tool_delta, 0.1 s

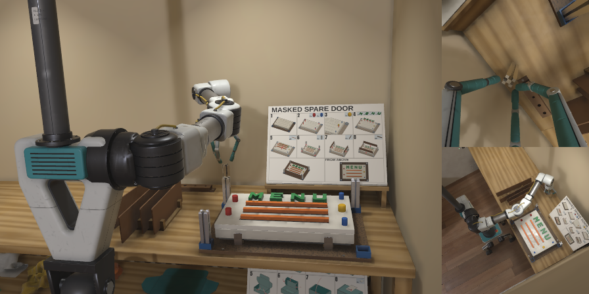R -29 473 1648, -4 98 17, -97 0 -23, 24, tips 0 -42 200, 6 3 199, -6 3 199. Base. Camera 609, -2 25 97, 100 6 0

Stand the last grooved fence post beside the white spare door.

R503500515500500500499i499500499m501500500 B500500500
